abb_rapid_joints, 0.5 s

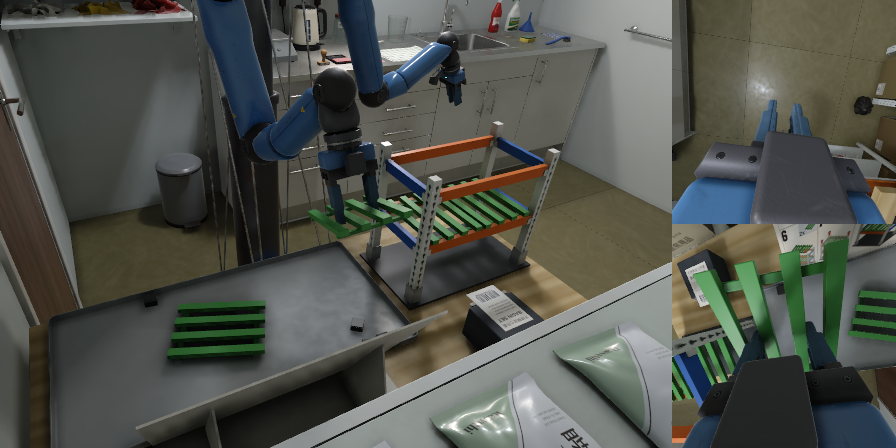R joints 6 22 112 0 -113 17, 583 -265 265, 37 -4 -93, -37 -92 -11, 58. L joints 77 12 109 1 -98 -5, 192 690 173, 10 38 -92, 95 -31 -2, 22. Torso joints 774. Base. Camera 1064 -825 730, -57 60 -56, 70 71 5
T_ROB_R: MoveAbsJ [5.6,22.2,112.4,0.0,-112.9,17.2], vmax, fine, tool0;
T_ROB_R: g_MoveTo 57.7;
T_ROB_L: MoveAbsJ [77.1,11.5,109.0,0.8,-97.6,-5.4], vmax, fine, tool0;
T_ROB_L: g_MoveTo 21.5;
Set_torso [774.2];
Set_base [0.0,0.0,0.0];

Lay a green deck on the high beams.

T_ROB_R: MoveAbsJ [-0.7,34.8,110.4,6.3,-111.7,29.9], vmax, fine, tool0;
T_ROB_R: g_MoveTo 48.3;
T_ROB_L: MoveAbsJ [77.2,11.5,108.9,0.8,-97.6,-5.5], vmax, fine, tool0;
Set_base [-0.1,0.1,0.0];
